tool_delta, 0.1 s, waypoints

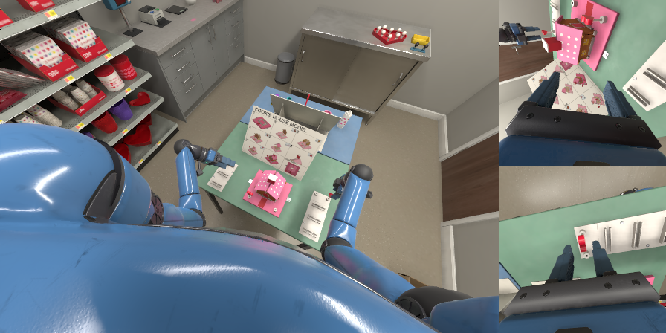R 435 804 292, 0 100 0, -47 0 -88, 36. L -108 720 411, 80 60 -3, -57 77 29, 80. Base. Camera 913, 0 87 49, 100 0 0

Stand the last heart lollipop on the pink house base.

R500500520500500500500 L500500501500501501500 B500500500
